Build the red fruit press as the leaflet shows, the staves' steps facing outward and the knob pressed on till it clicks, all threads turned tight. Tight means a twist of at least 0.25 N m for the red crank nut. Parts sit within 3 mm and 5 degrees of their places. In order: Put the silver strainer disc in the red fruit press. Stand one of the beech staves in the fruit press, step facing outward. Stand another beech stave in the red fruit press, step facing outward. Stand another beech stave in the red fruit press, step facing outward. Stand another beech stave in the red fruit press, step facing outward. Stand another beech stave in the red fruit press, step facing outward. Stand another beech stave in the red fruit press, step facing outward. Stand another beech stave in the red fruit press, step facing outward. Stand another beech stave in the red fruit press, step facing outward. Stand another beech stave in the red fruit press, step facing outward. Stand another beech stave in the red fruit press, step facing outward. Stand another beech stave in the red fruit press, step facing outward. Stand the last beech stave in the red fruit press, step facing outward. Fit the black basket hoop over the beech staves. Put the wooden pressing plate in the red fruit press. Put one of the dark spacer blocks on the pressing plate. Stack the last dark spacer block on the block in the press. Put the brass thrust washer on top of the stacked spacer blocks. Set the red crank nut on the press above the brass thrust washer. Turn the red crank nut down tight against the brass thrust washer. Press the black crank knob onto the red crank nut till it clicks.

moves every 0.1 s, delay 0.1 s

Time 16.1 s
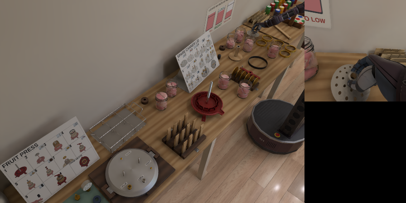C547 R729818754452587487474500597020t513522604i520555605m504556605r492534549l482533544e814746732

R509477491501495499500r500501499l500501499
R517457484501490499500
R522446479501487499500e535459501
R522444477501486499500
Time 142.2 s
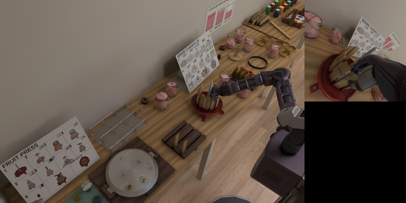C547 R595789523500600504479496598021t513523605i520556606m506556605r492534555l482533549e664722494

R489458488500497500500
R475473472500493499500e483483498
R462494460500490499500e469487500
R457506456499489499500e462493500
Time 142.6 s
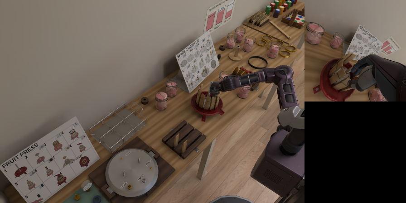C547 R590776518500600504475496597021t513523605i520556606m506556605r492534555l482532550e662716493

R457510456499489500500e460497499
R459511455499489500500e457497496
R458510454499489500500
R458510455499489500500
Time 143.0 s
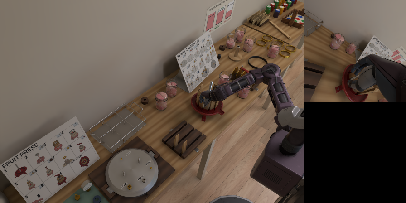C547 R575779503500600503462497592021t513523605i520556606m506556605r492534555l482532550e645714492

R457511455499489500500
R458511455499488501500e455505486
R459510456499488501500e457504483
R459510455499489500500e457506480
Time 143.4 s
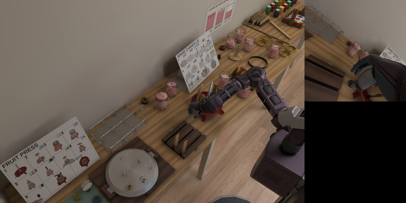C547 R557784485501600502448499585021t513523605i520556606m506556605r492534555l482532550e626715488

R458511455499489500500e458510478
R458510456499489500500e459511475
R468507465499491501500
R484504481
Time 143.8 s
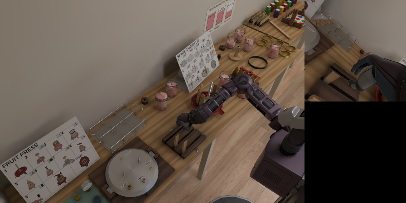C547 R540788467500600500435500576021t513523605i520556606m506556605r492534555l482532550e608719479

hold
hold
hold
hold
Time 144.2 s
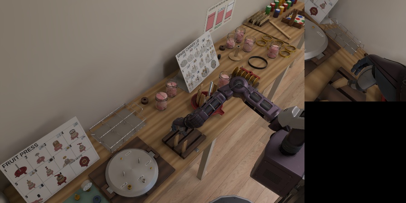C547 R533790460500600500430500572021t513523605i520556606m506556605r492534555l482532550e605720476

hold
R501510498
R501521498
R500525499
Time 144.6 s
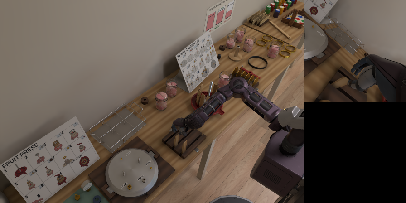C547 R534793460500600500430500572021t513523605i520556606m506556605r492534555l482532550e604721476

R500521500
R500512499501500500500
hold
R500500498
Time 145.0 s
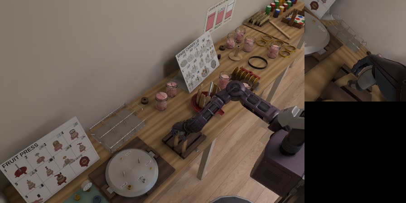C547 R534800461500600500430500572021t513523605i520556606m506556605r492534555l482532550e603727476

hold
hold
Rt500505500i500493500m500495500
hold
Rt500505500i500493500m500495500
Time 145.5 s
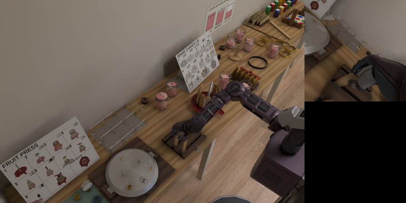C547 R534800460500600500430500572018t513524605i520555606m506555605r492534555l482532550e603727476

Rt500505500i500493499m500494500
Rt500504500i500493500m500495500
Rt500505500i499494500m500494500
Rt500500499i499499499m500494500
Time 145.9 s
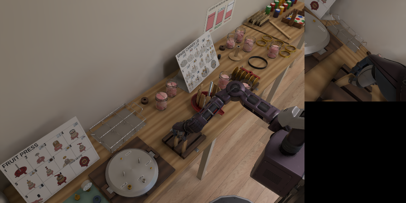C547 R534800460500600500430500572005t513529605i521546606m506547606r492534555l482532550e603727476

Rt500506498i499496498m500498499
R500486499r500500498l500501498e502488500
R500460499e507472501
R503441507500501500500r500500498e515462504
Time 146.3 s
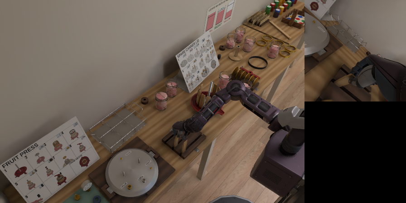C547 R533796461500600500430500572004t513529605i521545606m506546606r492534554l482533549e603726476

R508439520500503500500r500500498l501500498e523465509
R514453535500505500500e528475513
R518468550500507500500e533485517
R521478558500508500500e534492518
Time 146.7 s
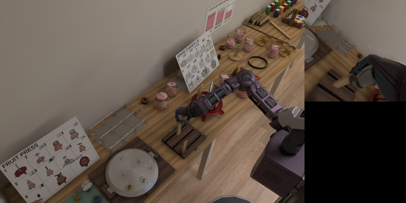C547 R536776468500600500433500574004t512529605i521545606m506547606r492534552l482533547e611712479

R521482560500509500500t502506498m499497498r500501499e532496516
R522481561500509499500e530498514
R522482560501509499500e527499511
R521481560501508500500e523500509
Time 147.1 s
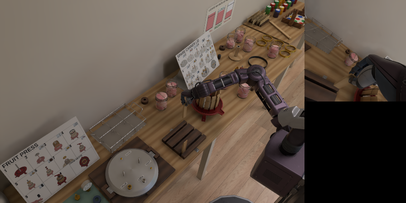C547 R545768493500600499442500582004t513529604i521545606m505546605r492535551l482533546e625710486

R521482559501508500500e519501507
R523481559500509500500e516502506
R525482558500509500500e513503505
R528482556501509500500e512502504
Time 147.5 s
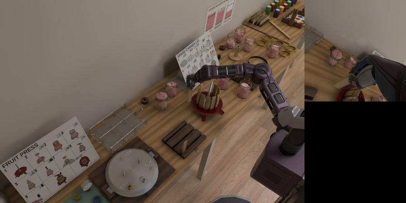C547 R556760521500600499454501589004t513529604i521545606m505546605r492535551l482533546e633710489

R534482554501509500500e513501504
R540481550501509500500e516500504
R545481545501509500500e518500504
R547487542501508500500e519502504
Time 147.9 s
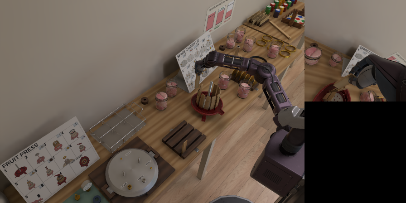C547 R568754541500600499464501593004t513529604i521545606m505546605r492535551l482533546e639711491

R546497540501508500500
R536517530501506500500
R519543515
R505555503
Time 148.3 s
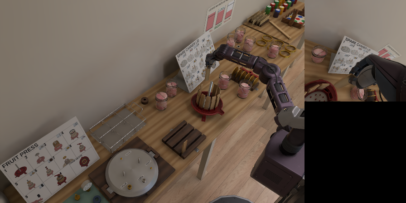C547 R587755558499600500475500597004t513529604i521545606m505546605r492535551l482533546e646713492

R498551497e500518505
R496540495500500500500
R496535495
R498525496
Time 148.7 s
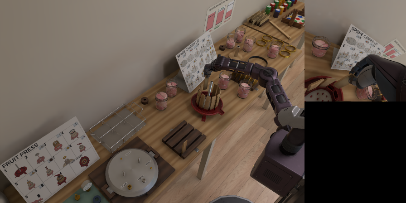C547 R587775557500600500475500597004t513529604i521545606m505546605r492535551l482533546e647721494

R499512498
R500502498
Rt500506498m500498499
hold
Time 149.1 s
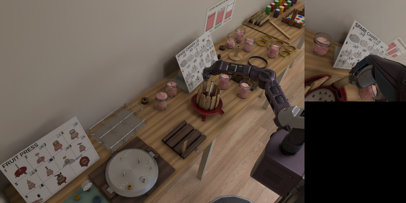C547 R586781557500600500475500597004t513529604i521545606m505546605r492535551l482533546e647724495

R500499499500501500500
R499501498500505500500
R497504497500508500500
R497503497501507500500
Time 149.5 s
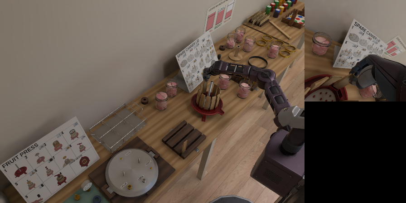C547 R586781557500600500479500598004t512529604i521545606m505547605r492535551l482533546e646725495

R499501498
hold
hold
hold
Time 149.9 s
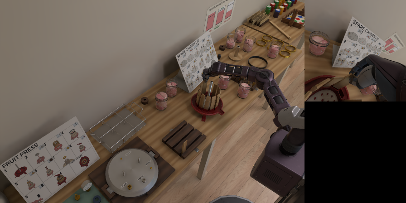C547 R585782557500600501484499599004t512529604i521545606m505547605r492535551l482533546e645725494

R501499499500498500500
R502500499500496500500
R502501499
R501503499
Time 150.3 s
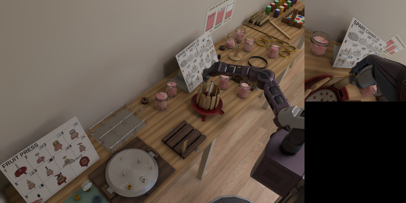C547 R586782557500600500481500598004t512529604i521545606m505547605r492535551l482533546e645725495

R500504499
R500505499
R500507497
R501510496501500500500
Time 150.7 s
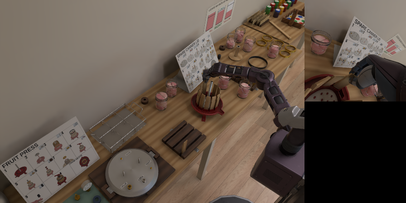C547 R586784557500600500480500598003t512529604i521545606m505547605r492535551l482533546e645726495

R502511496502500501500
R502510496503500501500
R501506497
hold
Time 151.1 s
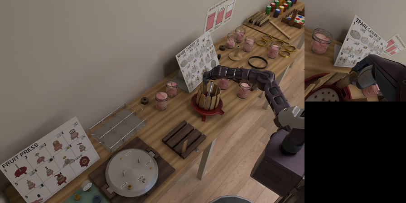C547 R586787556499600503480497598003t512529604i521544606m505545604r492535551l482533546e647727495

hold
R500497500
R500491499t502507499m500501502
R500490499
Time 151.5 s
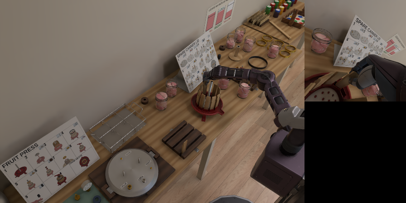C547 R586787556499600504480496598004t512529604i521544605m505546605r492535551l482533546e647727495

hold
R500497498500501500500m500497498
hold
hold
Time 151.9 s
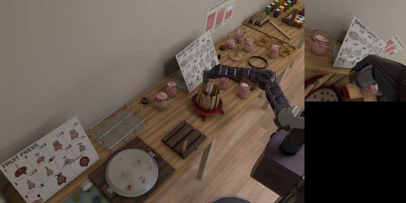C547 R586785556499600503481497598004t513529605i521545606m505547605r492535551l482533546e648726495

R501500500
R501500501m500498500
R501502500
R500504499
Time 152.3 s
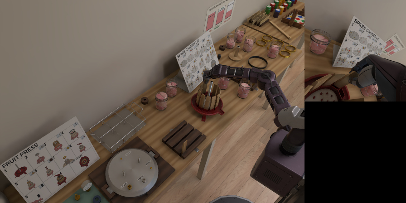C547 R587785556499600503481497598004t513529605i521545606m506547605r492535551l482533546e647726495

R500506498
R500506499e497501500
R500504499
hold
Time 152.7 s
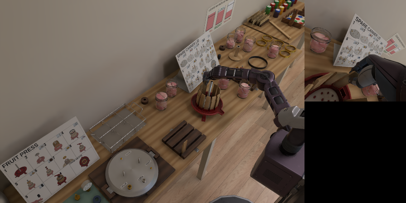C547 R587788556499600503481497598004t513529605i521545606m506547606r492535551l482533546e647727495

hold
R501504499497501499500
R500508499493500498500
R499509499491500498500
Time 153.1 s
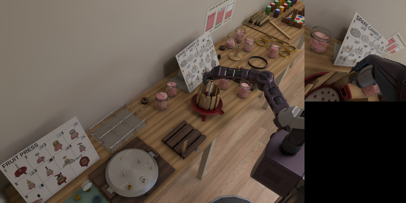C547 R587790556500600500481500598004t513529605i521545606m506547606r492535551l482533546e646728495

R499508498491500498500
R500505498
R500502498498500500500
hold
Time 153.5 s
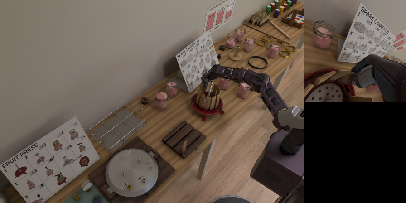C547 R586792556502600491481510598004t513529605i521545606m506547606r492535551l482533546e641731494

hold
Rt501505498i499498499m500498499
Rt500502500i500499500m500499500
Rt500499500i500501500m500501500
Rt500497500i500503500m500504500
Rt500495500i500506500m500506500
Rt500493499i500512499m500509500r500500502l500500501
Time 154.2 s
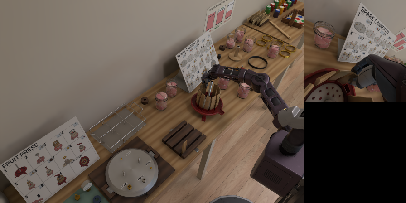C547 R586793556501600490481510598007t513527605i521546606m506548605r492535551l482533546e641731494

Rt500497500i499509500m500506500r500499502
Ri499505500r500499503l500500501
Rt500501500r500500502l500500501
Rr500500502l500500501
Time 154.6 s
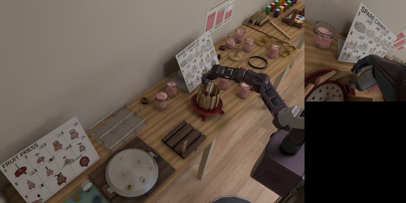C547 R586793556501600490481510598021t513522605i520556605m506556605r492534553l482533547e641731494

R501494498l500500501
R500473498l500500501
R498452496500499500500l500500501
R486454482500497500500l500500501e501475498
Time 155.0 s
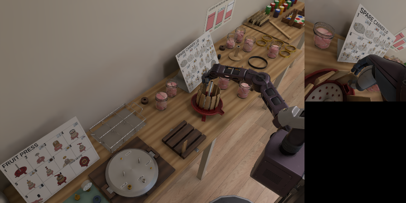C547 R587791556502600490481510598020t513523605i520556605m506556605r492534555l482533548e642729494

R473471467501494500500e498479497
R463490456501492500500e493485496
R459502451501491501500
R461507448501491501500
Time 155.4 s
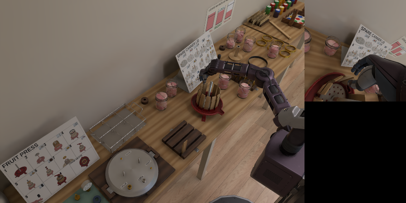C547 R577776545502600492474509596020t513523605i520556605m506556605r492534555l482533549e642720493

R465508445501491501500
R472508442501491501500
R476509438501491501500e489494496
R481508437501491501500e487492495
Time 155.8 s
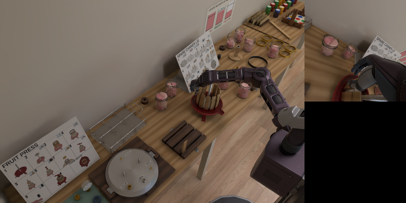C547 R562779524502600494462506592020t513523605i520556605m506556605r492534555l482533549e637719492

R484508437501490500500
R486508435501490500500
R487509436501491501500
R486508435501491501500e475498490
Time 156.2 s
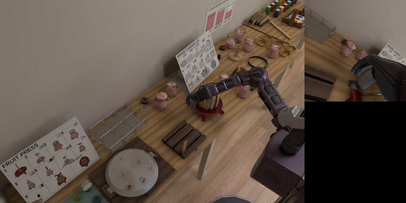C547 R555783498502600496450504587020t513523605i520556605m506556605r492534555l482533549e631717490

R486508436501490501500
R486508436501490500500
R487509435501491500500e464495479
R486509435501491501500e460491472
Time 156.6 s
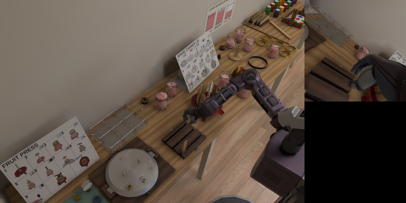C547 R549787472501600498439502579020t513523605i520556605m506556605r492534555l482533549e619717485

R487507441501491501500e463494471
R492505461e477501482
hold
R501500498500500500500
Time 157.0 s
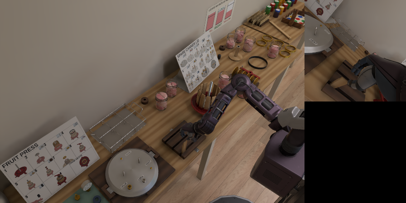C547 R544790450500600500430500572020t513523605i520556605m506556605r492534555l482533549e605715475

R501499500
hold
R500505499
R500516500
